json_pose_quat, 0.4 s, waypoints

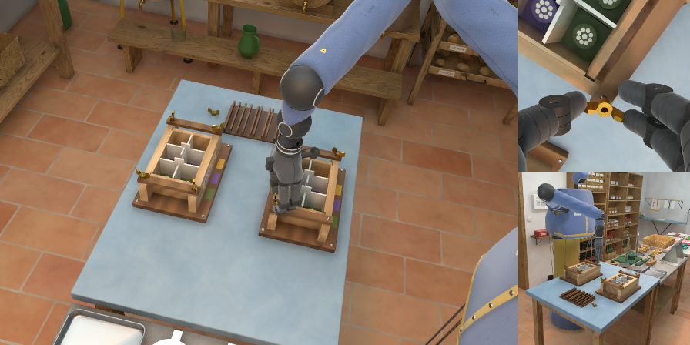R 643 -162 123, 0 0 -100, -70 71 0, 31, tips 0 -27 176, 15 22 177, -15 29 178. Base. Camera 413 602 1108, 24 -62 -75, -89 -45 9
{"arm": {"position": [0.643, -0.162, 0.123], "rotation": [0.000, -0.378, 0.926, 0.001], "gripper": 0.031, "thumb": [0.000, -0.027, 0.176], "index": [0.015, 0.022, 0.177], "middle": [-0.015, 0.029, 0.178]}, "base": [0.000, 0.000, 0.000]}

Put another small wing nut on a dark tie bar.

{"arm": {"rotation": [0.001, -0.378, 0.926, 0.001], "gripper": 0.030, "index": [0.015, 0.026, 0.178], "middle": [-0.015, 0.025, 0.177]}}
